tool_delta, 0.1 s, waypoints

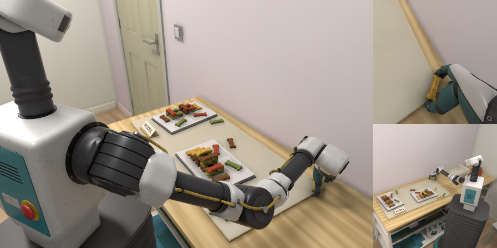R 425 720 753, 1 100 0, 40 0 92, 64, tips 14 11 124, 23 94 125, 6 86 125, -10 40 64, -21 39 58. Base. Camera 734, -2 51 86, 100 5 0

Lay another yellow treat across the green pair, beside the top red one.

R501500502501500501481t502512500i500489501m500495500r500500497l501501497 B500500500
